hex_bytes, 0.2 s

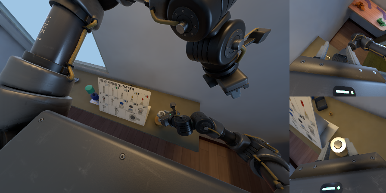R 117 596 286, -31 71 63, 90 1 44, 47. L 281 243 212, 70 71 7, 10 0 -100, 54. Camera 1604, 0 81 58, 100 0 0

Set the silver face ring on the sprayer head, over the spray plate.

800800800800800800791800800800800800800814
